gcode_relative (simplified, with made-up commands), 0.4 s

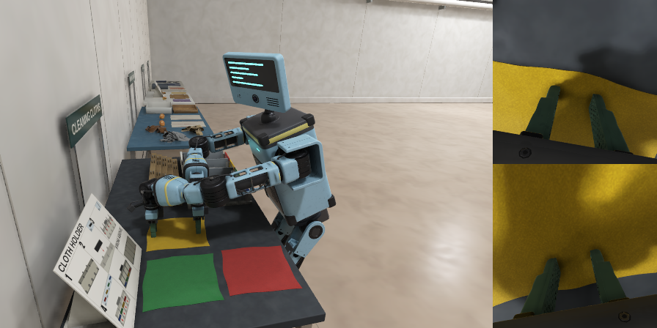R 420 83 1, 1 0 -100, -5 -100 0, 36. L 610 73 1, 0 0 -100, -6 -100 0, 35. Base. Camera 540 1264 743, -25 -90 -34, -97 26 4

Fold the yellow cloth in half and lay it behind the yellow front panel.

T1 G91 G1 X0.0 Y0.0 Z0.0 A0.0 B-0.1 C-0.1 S31.4
T2 G91 G1 X0.4 Y-0.7 Z-0.4 A0.2 B-0.1 C0.0 S30.6
